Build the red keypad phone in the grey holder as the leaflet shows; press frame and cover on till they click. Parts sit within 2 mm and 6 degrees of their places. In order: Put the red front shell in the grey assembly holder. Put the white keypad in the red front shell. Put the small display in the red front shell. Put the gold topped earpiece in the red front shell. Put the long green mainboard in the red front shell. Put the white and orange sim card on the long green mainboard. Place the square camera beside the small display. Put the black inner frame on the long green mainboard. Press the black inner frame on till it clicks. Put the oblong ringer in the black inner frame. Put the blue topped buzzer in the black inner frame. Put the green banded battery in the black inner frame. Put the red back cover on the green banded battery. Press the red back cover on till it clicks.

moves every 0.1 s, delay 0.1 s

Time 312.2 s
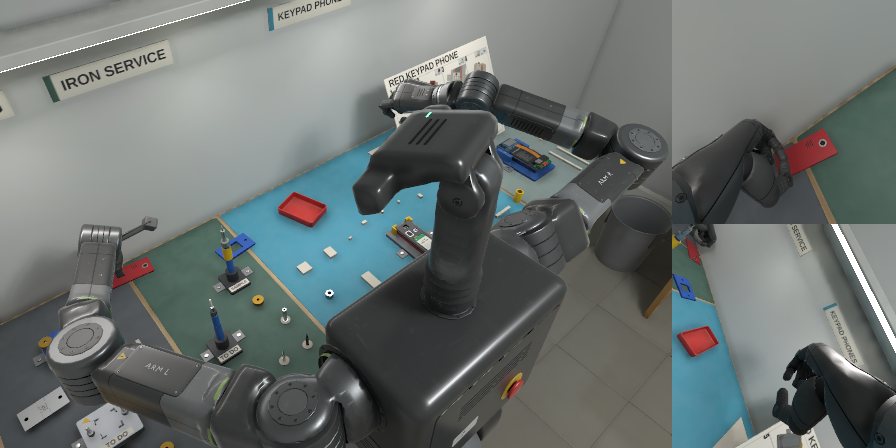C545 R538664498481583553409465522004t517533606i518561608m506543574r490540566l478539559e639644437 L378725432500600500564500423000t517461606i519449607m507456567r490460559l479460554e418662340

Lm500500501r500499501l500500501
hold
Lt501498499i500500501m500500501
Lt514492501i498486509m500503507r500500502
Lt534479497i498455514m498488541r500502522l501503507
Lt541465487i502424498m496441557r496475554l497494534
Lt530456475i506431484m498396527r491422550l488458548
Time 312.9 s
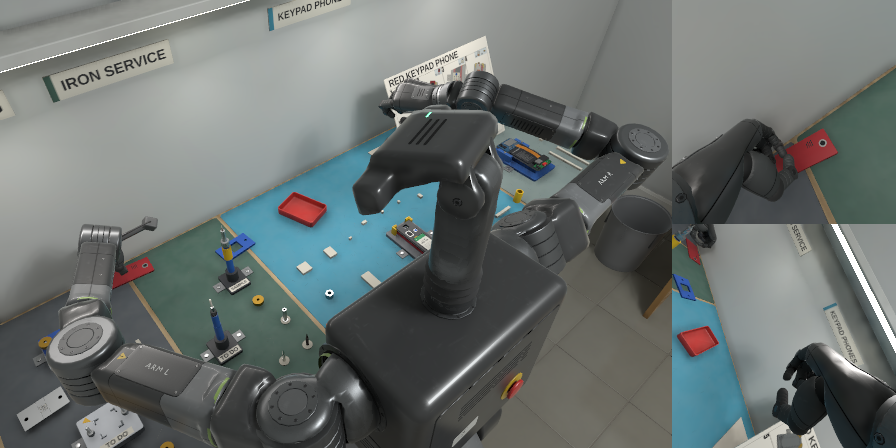C545 R538664498481583553409465522004t517533606i518561608m506543574r490540566l478539559e639644437 L378725432500600500564500423000t534453608i517430619m506459583r490461567l479461556e418661340

Lt507456469i505453476m500409494r493400514l478421524
Lt495470477i508464476m501443473r497429486l483430498
Lt495486486i504480487m500471484l494462483
Lt495500502i499499499m499491495r500483488l500490491
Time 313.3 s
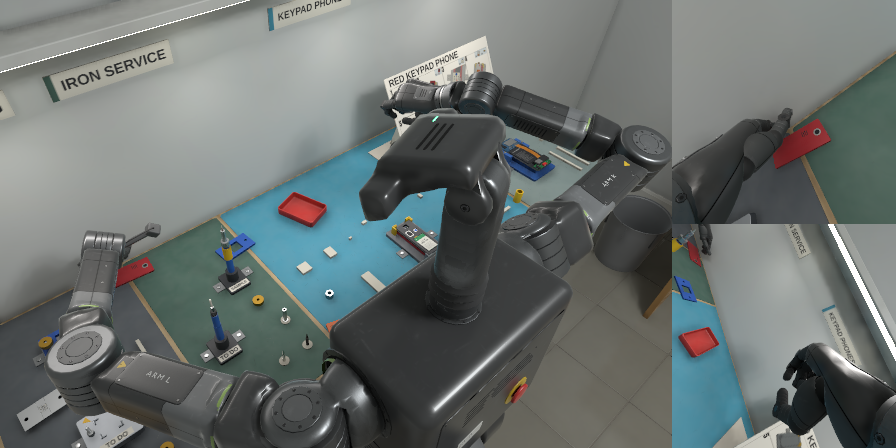C545 R539663496481582553409465522004t517533606i518561608m506543574r490540566l478539559e639644437 L381727428501600498565498424006t562401576i520381618m505380626r483380617l460391597e417662338

Lt496516511i497527510m498530500r500511502l502508506
Lt487531515i496554509m499567475r504558493l510548513
Lt475542507i498562503m501562454r506573458l516571489
Lt471540496m503533452r506554448l515561461
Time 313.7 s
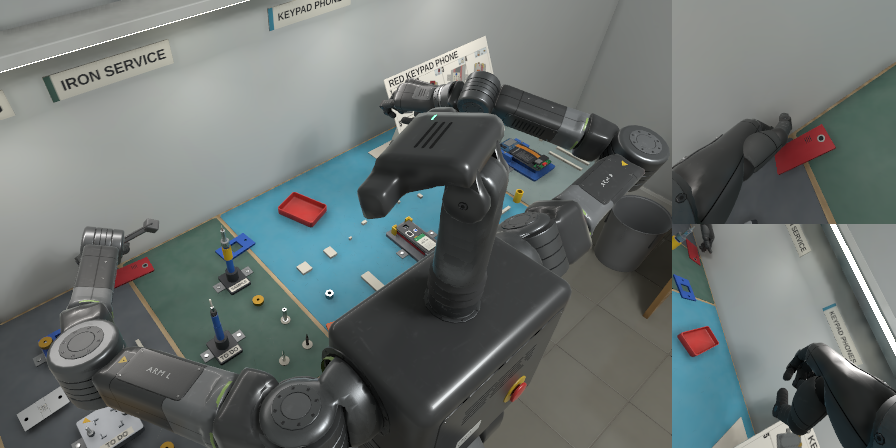C545 R538664497481583553409465522004t517533606i518561608m506543574r490540566l478539559e639645438 L379725432500600500565500424000t552413585i517411628m503423623r484406621l463401602e418662340

Ll514526459
Lt489514498i500503499l505504481
Lt492505498m500501497r500500494l500501494
L499500500502500501500t496501499l500500497
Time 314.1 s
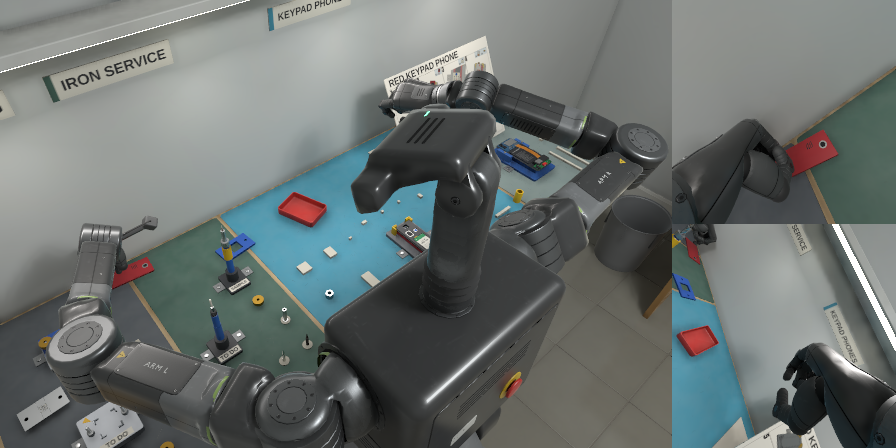C545 R538664498481583553409465522004t517533606i518561608m506543574r490540566l478539559e640644437 L378725433500600500564500423000t526454582i517451625m506456575r490460570l478461563e417661340

L497501504507500506500t498501498
L496502507512500510500
L496503507515500513500
L496503507517500514500
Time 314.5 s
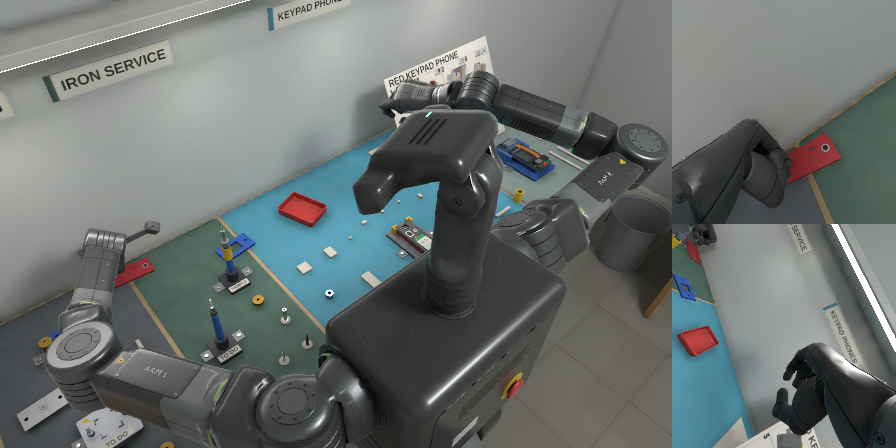C545 R538664498481583553409465522004t517533606i518561608m506543574r490540566l478539559e639644437 L377726434493599508564511424000t522456580i517453624m506457574r490460566l478461560e417663338

L497503507518500515500
L497502508518501514500
L496503508518501514500
L494503508516500513500
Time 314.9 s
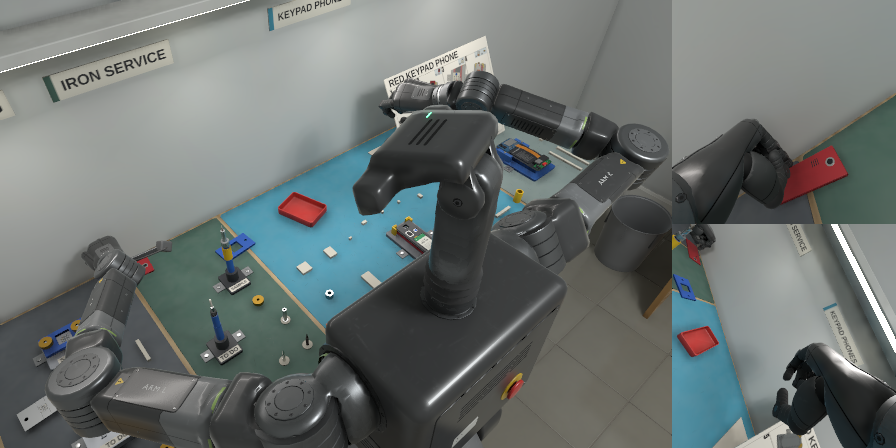C545 R538664498481583553409465522004t517533606i518561608m506543574r490540566l478539559e639644437 L375727439475592530559539429000t522456580i517453624m506457574r490460566l478461560e418672332

L495503508511500510500e512527502
L496502507
L497505505502500502500
L497508503
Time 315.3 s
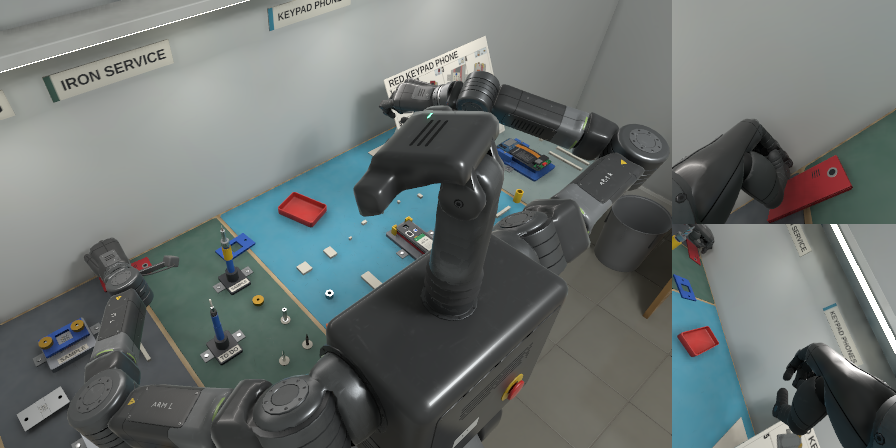C545 R538664497481583553409465522004t517533606i518561608m506543574r490540566l478539559e639644437 L373727442464582544552557437000t522456580i517453624m506458572r490460566l478461560e422682331

L498511503
L497512502m500498502
L497511502
L497509502m500498503
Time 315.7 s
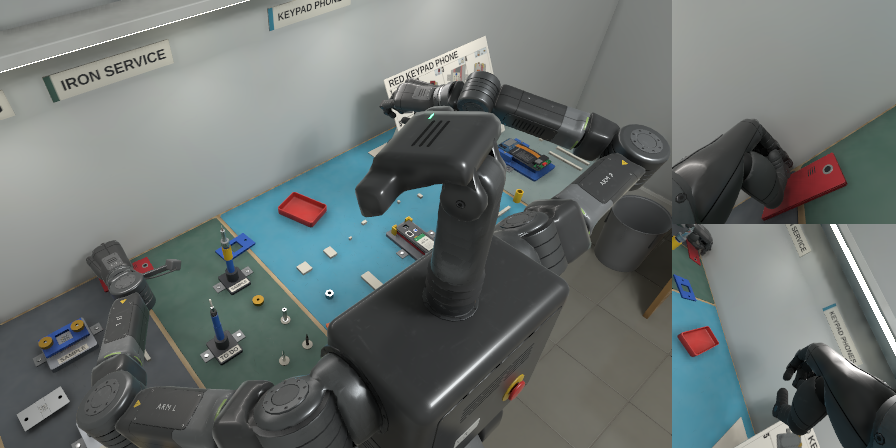C545 R538664497481583553409465522004t517533606i518561608m506543574r490540566l478539559e639644437 L373730442463581546552559438000t522456580i517453624m506458572r490460566l478461560e423685332

L497507502m500497503
L497506502
L499505500m500497503
L502504498m499497504
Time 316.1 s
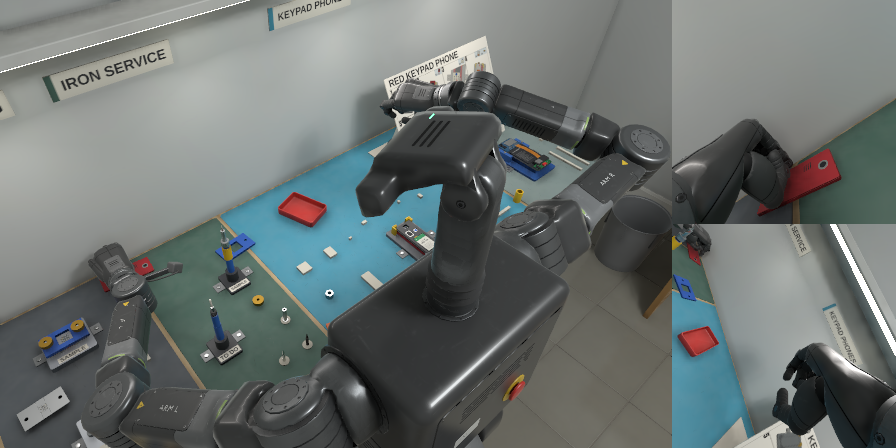C545 R538664497481583553409465522004t517533606i518561608m506543574r490540566l478539559e639644437 L373731442463581546551559438000t522456580i517453624m507457573r490460566l478461560e424687332

L506503495
L509502493
L512501491m500500499
L513501490m500502498
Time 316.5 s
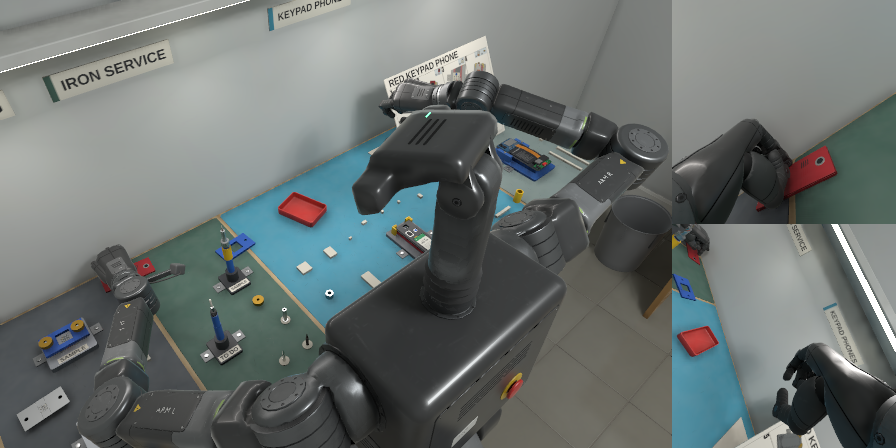C545 R538664498481583553409465522004t517533606i518561608m506543574r490540566l478539559e639644437 L375732441463581545552558437000t522456580i517452625m506454577r490460566l478461560e423687330

L512501489
L511501490
L509501492
L507501494
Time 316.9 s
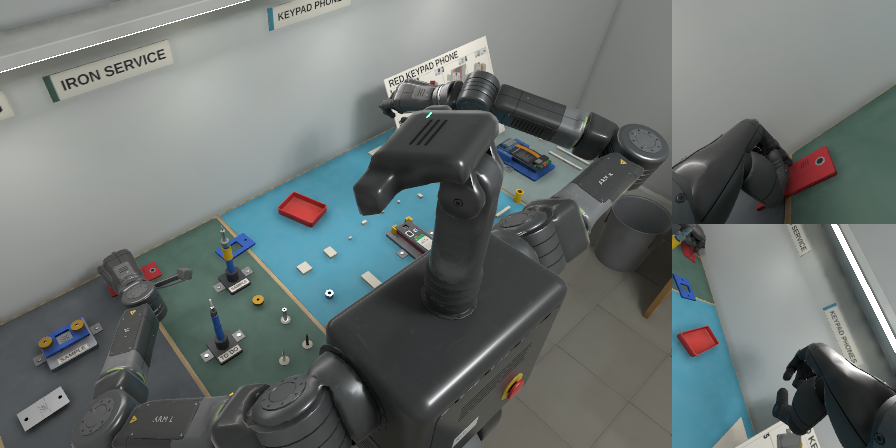C545 R538664498481583553409465522004t517533606i518561608m506543574r490540566l478539559e639644437 L380732437464582545552558437000t522456580i517451625m506456575r490460566l478461560e423688325

L504501496
L501499498499500499500
L499494499497500498500i500501499
L498489499494500495500
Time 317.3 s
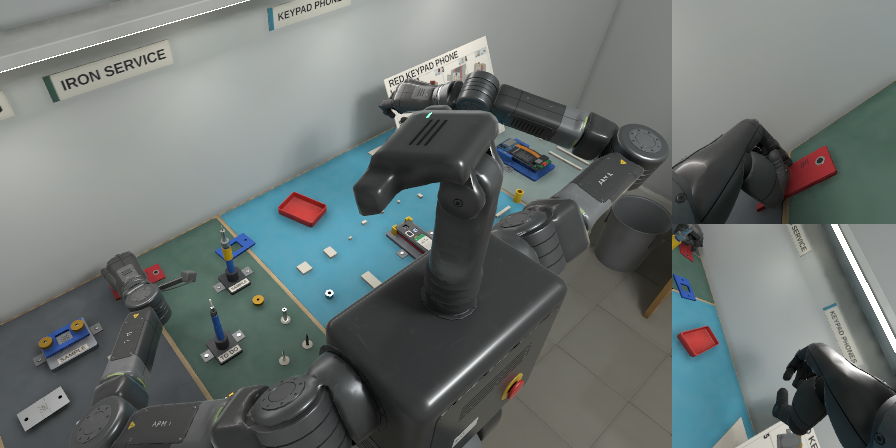C545 R538664498481583553409465522004t517533606i518561608m506543574r490540566l478539559e639644437 L382732436464582545552558437000t522456580i517451625m506456575r490460566l478461560e423688323

L499485498489500491500
L500484496485500488500e483457510
L501485494483500486500i500498501
L501488492483500486500
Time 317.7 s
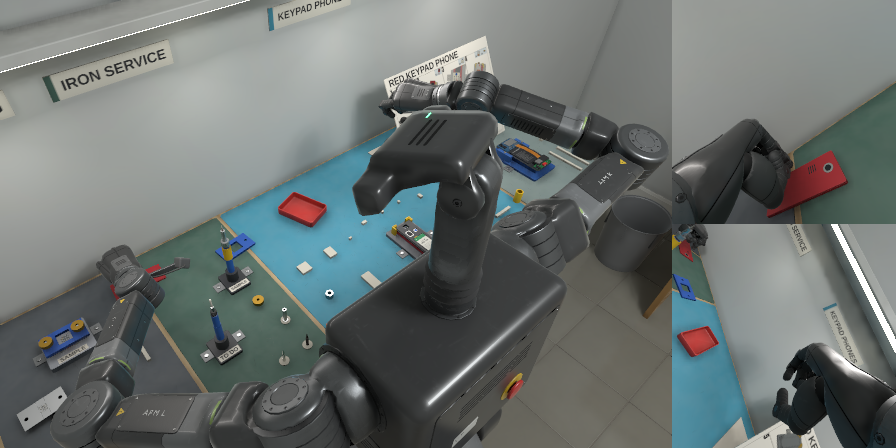C545 R538664498481583553409465522004t517533606i518561608m506543574r490540566l478539559e639644437 L382728435473590534557543430000t521456580i518455624m506456575r490460566l478461560e418678325

L502489492483500485500
L504490492483500486500
L504491491484500487500
L505492492487500489500
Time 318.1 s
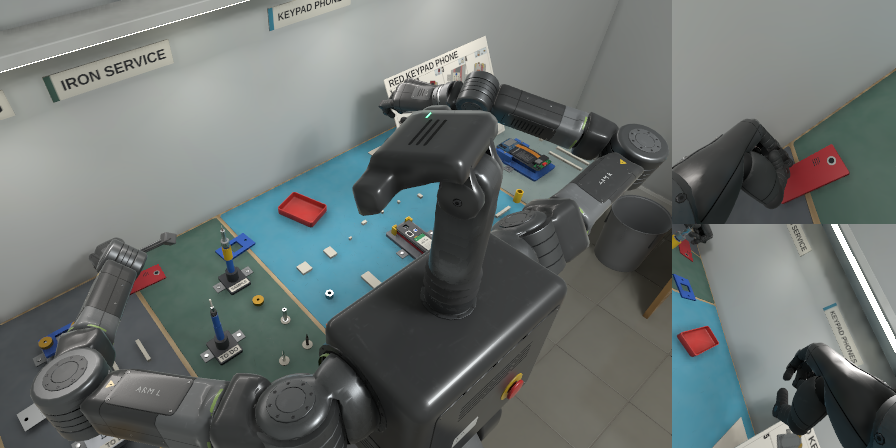C545 R538664498481583553409465522004t517533606i518561608m506543574r490540566l478539559e639644437 L383724432490599512563516424000t521456580i518453624m506456575r490460566l478461560e415665330

L503494495493500493500
hold
hold
hold
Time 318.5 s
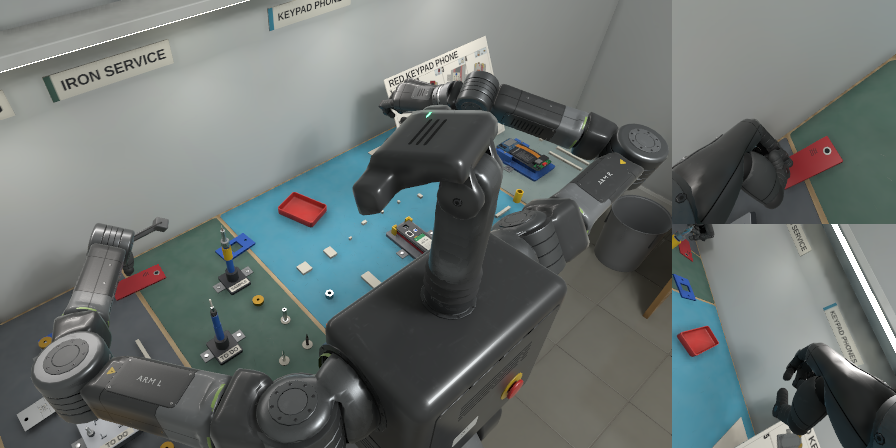C545 R538664498481583553409465522004t517533606i518561608m506543574r490540566l478539559e639644437 L385723429500600500564500423000t521456580i518453624m506456575r490460566l478461560e415662334

hold
Lt499500501i499498501
Lt499499509i498488503
Lt497511532i497471504
Lt496537542i498452501
Lt495553530i499454497
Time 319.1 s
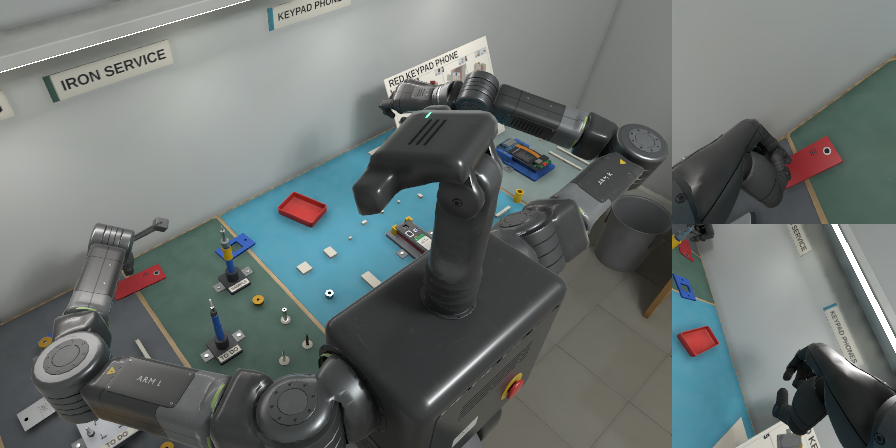C545 R538664498481583553409465522004t517533606i518561608m506543574r490540566l478539559e639644437 L385723429500600500563500423000t520456594i516441627m506456575r490460566l478461560e415662334

Lt497544510l501500500
Lt499521499i501487496
Lt500508498
Li500496499
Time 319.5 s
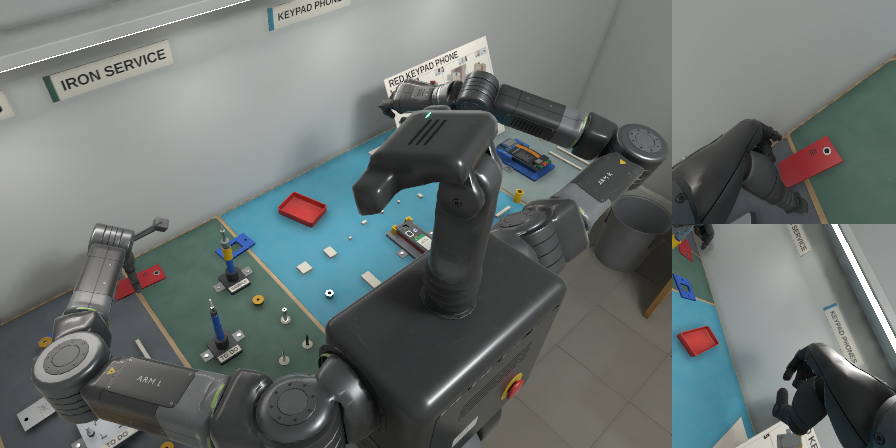C545 R538664498481583553409465522004t517533606i518561608m506543574r490540566l478539559e639644437 L385723429500600500563500423067t515509624i515398625m506456575r490460566l479461560e415662334

hold
hold
hold
L501502499t500491501i500503501
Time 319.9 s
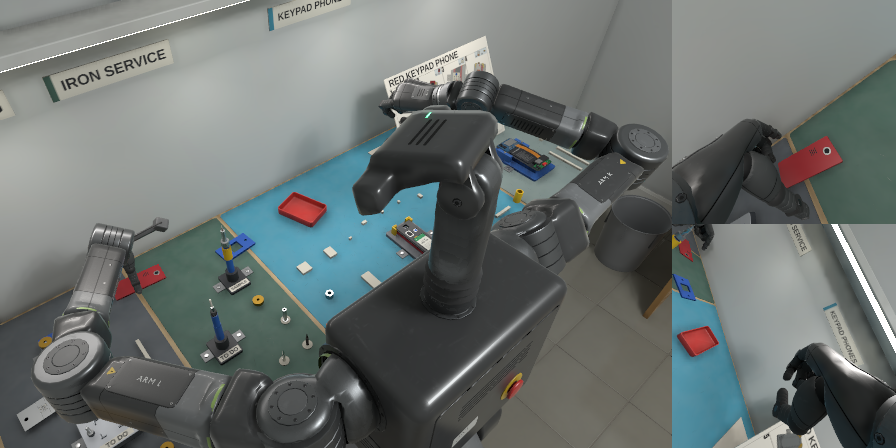C545 R538664498481583553409465522004t517533606i518561608m506543574r490540566l478539559e639644437 L385723429500600500563500423072t515512623i515395624m506456575r490460566l479461560e415662334

L501504500500501500500t500486502i500509502
L502506501t500486499i500514501
L502506502500502500500t500488494i500514497
L501506502500502500500t500488486i500511491
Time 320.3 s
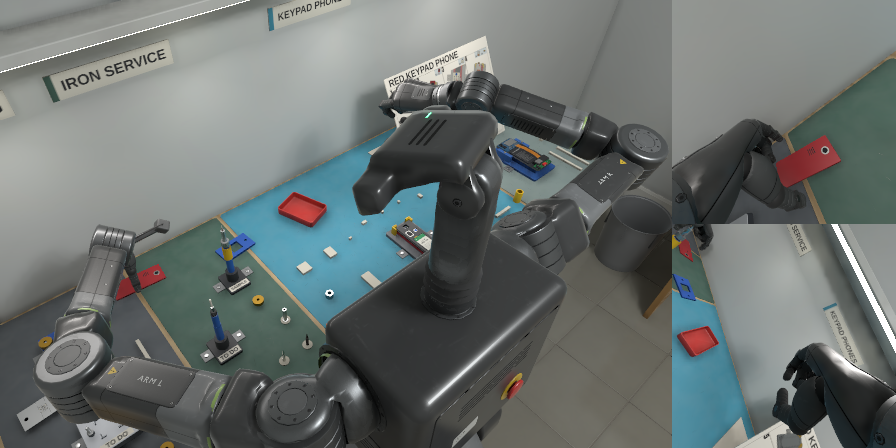C545 R538664498481583553409465522004t517533606i518561608m506543574r490540566l478539559e639644437 L386724430500600500563500422054t515499624i515404626m506456575r490460566l479461560e416662334

L501506501500502500500t500491488i500509489
L501506501500502500500t500496500i500504498m500500499r500500499l500500499
L502507501500502500500t500501499i500500498r500499500l500499500
L502507501500502500500t500500496i500500498
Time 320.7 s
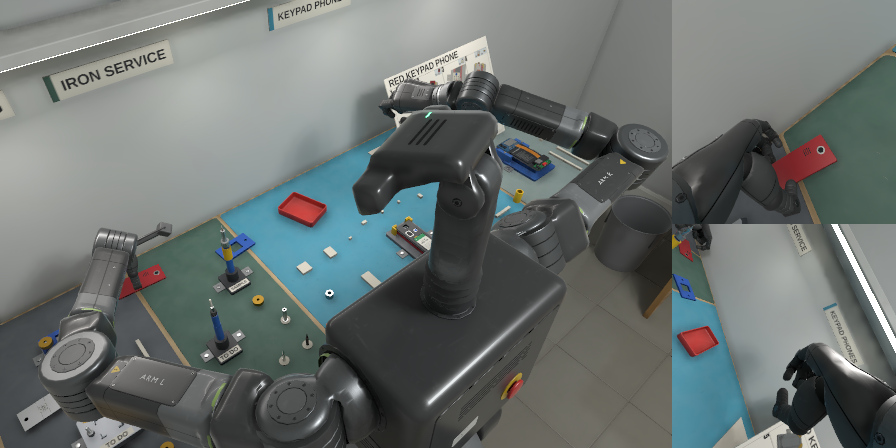C545 R538664498481583553409465522004t517533606i518561608m506543574r490540566l478539559e639644437 L386727431500600500561500421034t515486613i515418616m506456574r490460566l479461560e416664335

L502507502t500496494i500504498r500500499l500500499
L502506502501501500500t500493496i501507499m501500497r500500497l501500497
L502505501501501500500t500501499i500500497m500500501r500500501l501500500
L501503500500501500500t500502502i500498500m500500501r500500501l500500501
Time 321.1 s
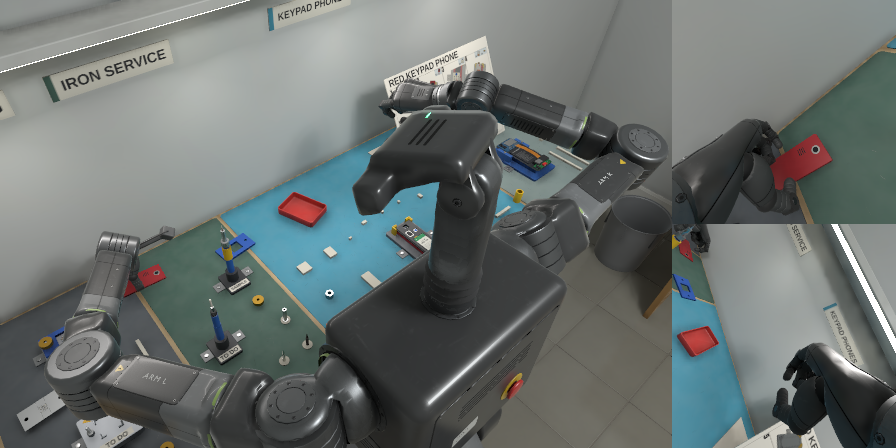C545 R538664498481583553409465522004t517533606i518561608m506543574r490540566l478539559e639644437 L387730432500600500559500419029t516483609i516422615m506456573r490460564l479461558e417666337

L500503500500501500500t500499501i500501500m500500499r500500499l500500501
L500505500t500501501i500499500m500500501r500500501l500500501
L500507499t500498499i500502498m500500499r500500499l500500499
L501507499t500496499i500505498m500500497r500500497l500500497
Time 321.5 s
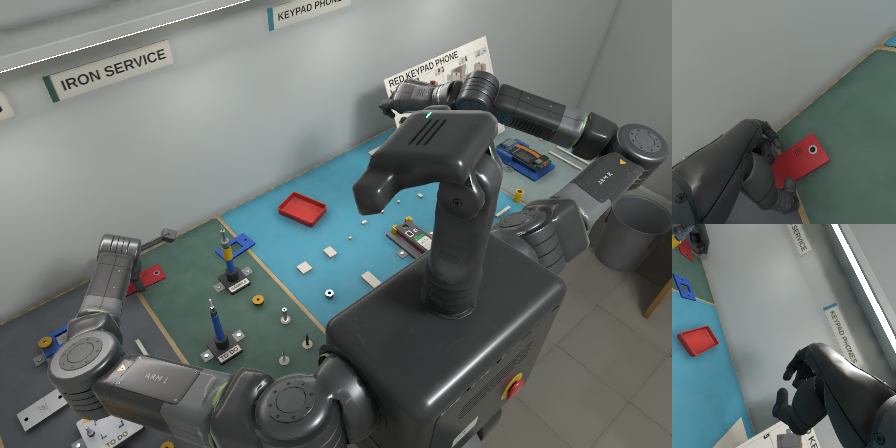C545 R538664498481583553409465522004t517533606i518561608m506543574r490540566l478539559e639644437 L387732432500600500558500419030t515484610i516422614m506456573r490460565l479461559e418667337

L500506499t500494499i501507498r500500497l501500497
L500506499m500500497r500500497l501499497e501500502
L500505499t500505500i500494500m500500504r500500504l500500503
L501506498t500508500i499492499r500500502l500500502
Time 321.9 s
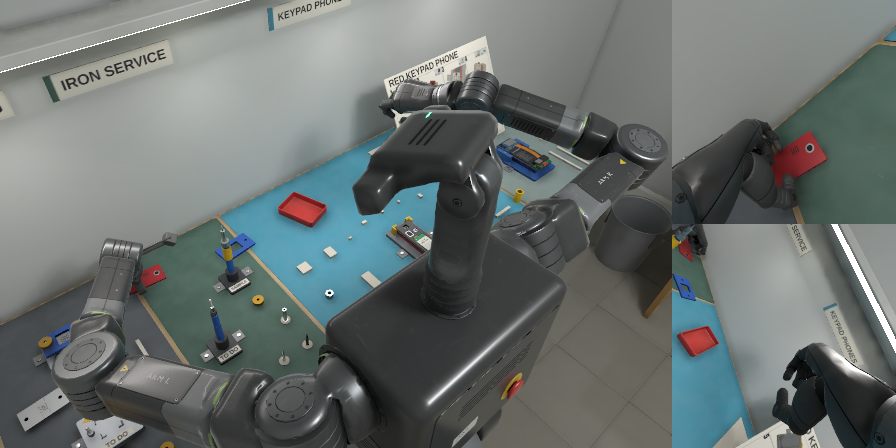C545 R538664498481583553409465522004t517533606i518561608m506543574r490540566l478539559e639644437 L387735433500600500558500419022t516479609i516427611m506456570r490460562l479460556e418668338

L501506498i499491499r500500502
Lt500506500r500500502l500500501
Lt500506501i499500500
Lt501507501i500501500
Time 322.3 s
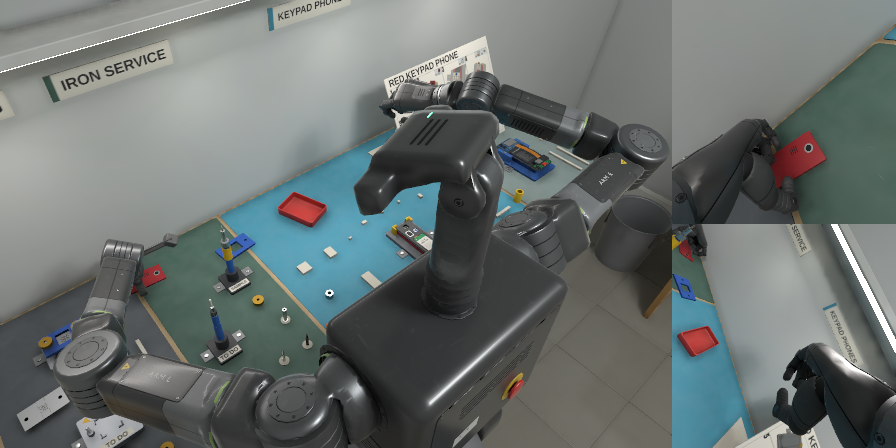C545 R538664498481583553409465522004t517533606i518561608m506543574r490540566l478539559e639644437 L387735433500600501558500418030t515483608i515418610m506456574r490460565l479461558e418668338

Lt501507502
Lt501507502i500501500
hold
L500502497t501509505i500499503
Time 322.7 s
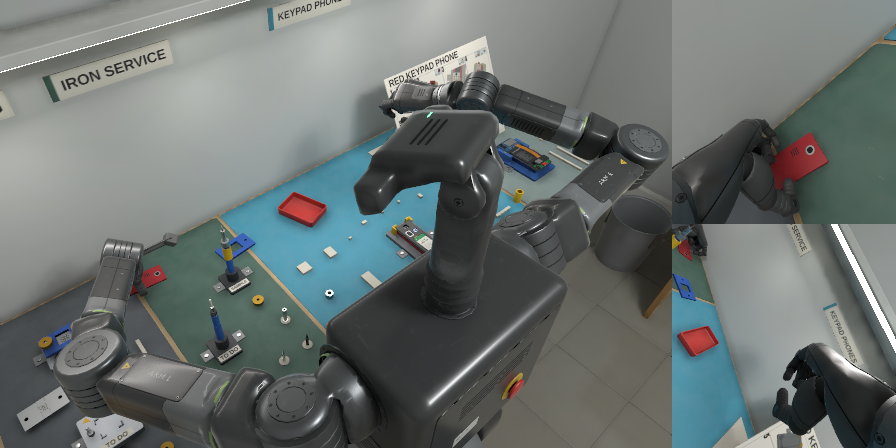C545 R538664498481583553409465522004t517533606i518561608m506543574r490540566l478539559e639644437 L387735433500600500558500418032t515485608i515419610m506456574r490460566l479461559e418667338

L500498497
L500496497
L501496496t501507503
L501497497
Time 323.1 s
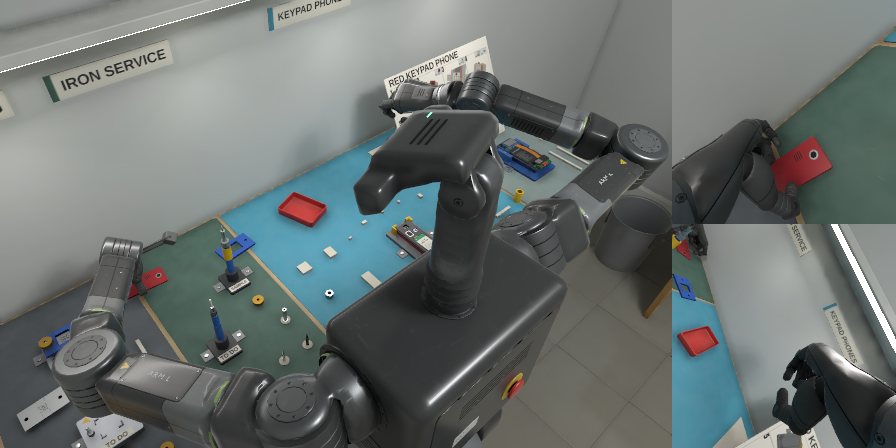C545 R538664498481583553409465522004t517533606i518561608m506543574r490540566l478539559e639644437 L387734433500600500558500418038t515491612i515418613m506456574r490460566l479461559e418667338

Lt500502501
L500500499t500499499
L500503499t499498499
L500505499t499496499
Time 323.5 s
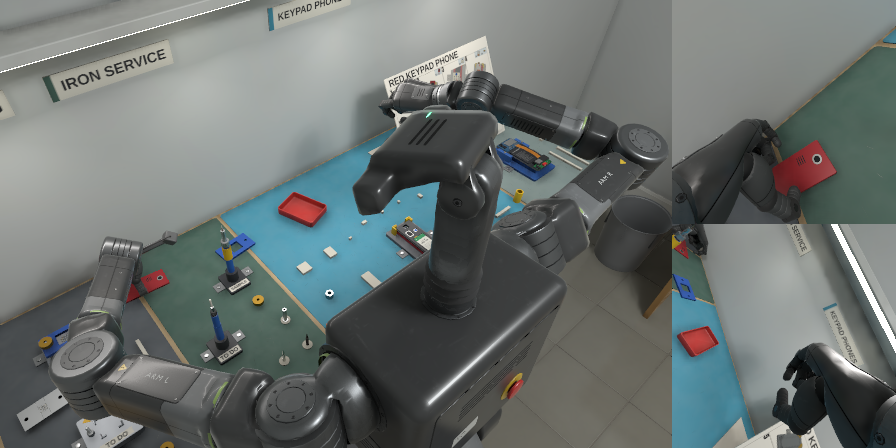C545 R538664498481583553409465522004t517533606i518561608m506543574r490540566l478539559e639644437 L387734432500600500558500419042t516494614i515418613m506456574r490460566l479461559e418667337

L500506499t499496499
L499507499t500496499
L499507499t500497499
Lt500497500
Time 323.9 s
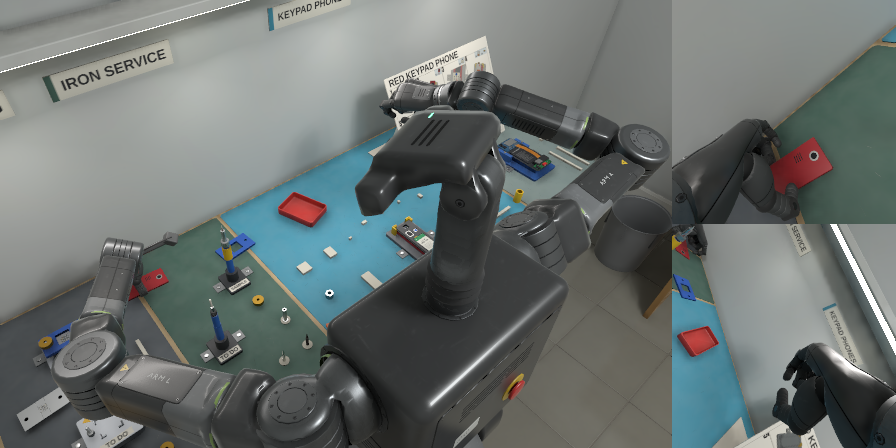C545 R538664497481583553409465522004t517533606i518561608m506543574r490540566l478539559e639644437 L388734432500600500558500419038t515490612i515418613m506456574r490460566l479461559e418667338

hold
Lt500498500
hold
hold
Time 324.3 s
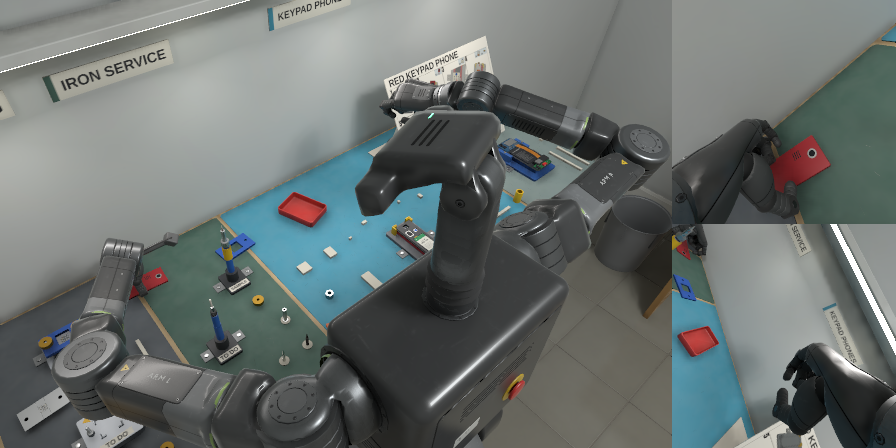C545 R538664497481583553409465522004t517533606i518561608m506543574r490540566l478539559e639644437 L388734432500600500558500419035t515488611i515418613m506456574r490460566l479461559e418667338

Lt501500501
L499503499t501500502
L500499499
L500495498t501500502
L500492498
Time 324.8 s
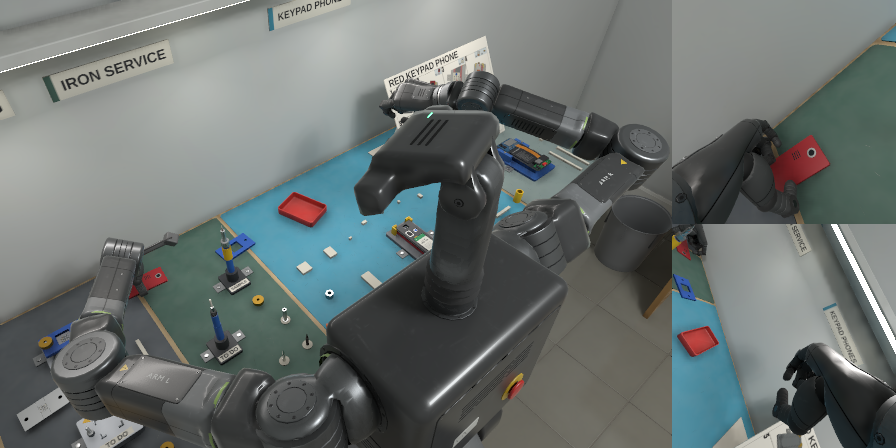C545 R538664498481583553409465522004t517533606i518561608m506543574r490540566l478539559e639644437 L388734432500600500558500419034t515487611i515418613m506456574r490460566l479461559e418667338

L500489499t501501501
L500489499t500501500
L500492499t500501499
hold
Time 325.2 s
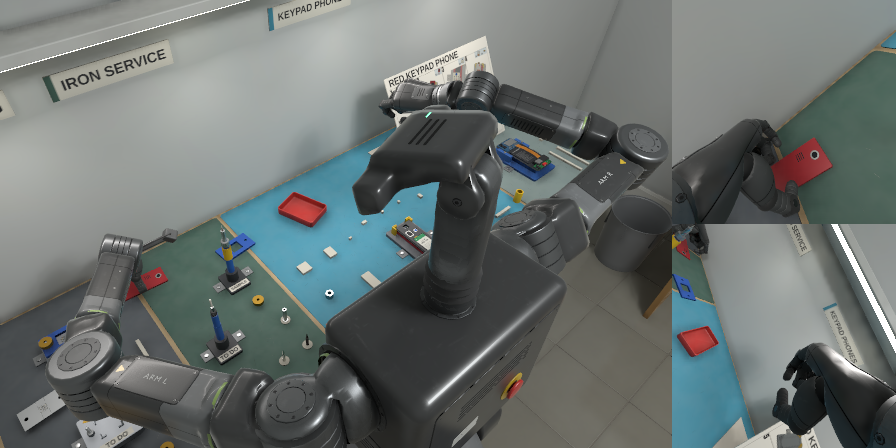C545 R538664498481583553409465522004t517533606i518561608m506543574r490540566l478539559e639644437 L388731432500600500558500419035t516488612i515418613m506456574r490460566l479461559e417666336

hold
hold
L502500495
L504501492
L504503492
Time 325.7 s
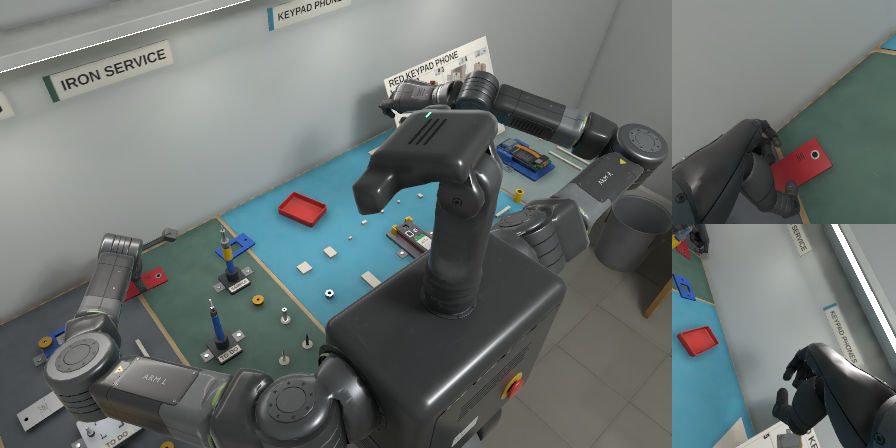C545 R538664498481583553409465522004t517533606i518561608m506543574r490540566l478539559e639644437 L388731431500600500558500419036t516488611i515418613m506456574r490460566l479461559e417666336

L502505496
L500506498
L500506499
L500505499
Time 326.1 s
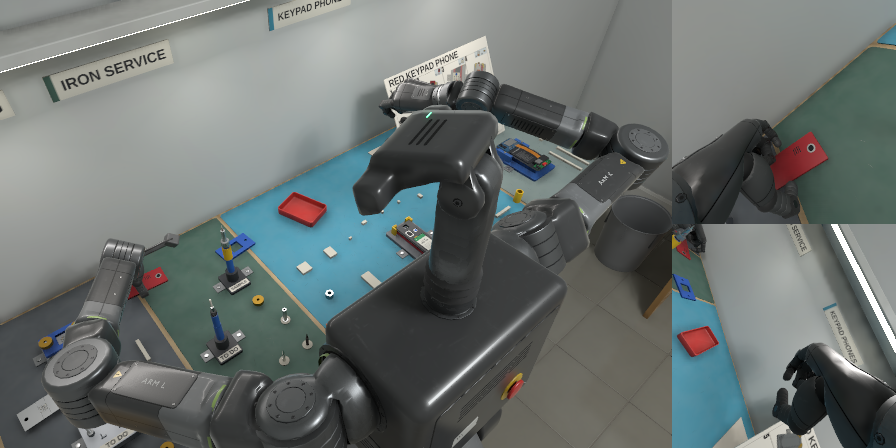C545 R538664498481583553409465522004t517533606i518561608m506543574r490540566l478539559e639644437 L389733430500600500558500419036t516488611i515418613m506456574r490460566l479461559e417667334

L500505499
L500504499
L500503499
L500502499
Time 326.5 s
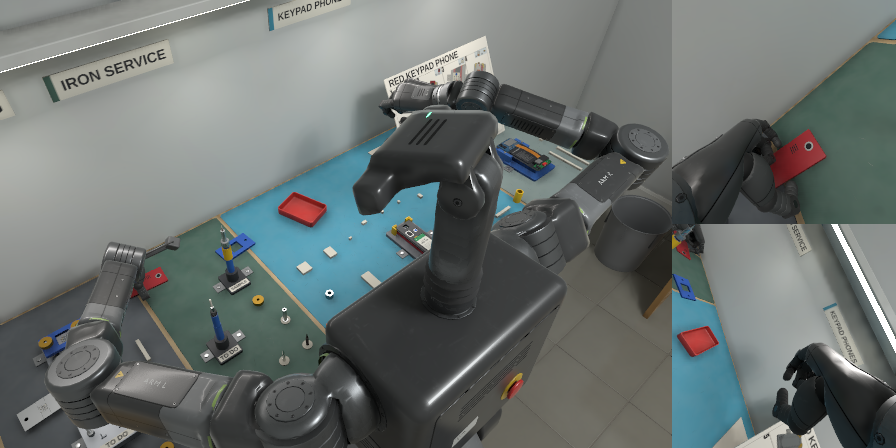C545 R538664498481583553409465522004t517533606i518561608m506543574r490540566l478539559e639644437 L389735430500600500558500419036t516488611i515418613m506456574r490460566l479461559e417668334

L500501499
hold
Lt499499500
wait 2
L500502499t500498500i500501500
L500503499t500495499i500505499m500500498r500500498l500500499
Lt501492499i501508498m500500497r500500497l501500497
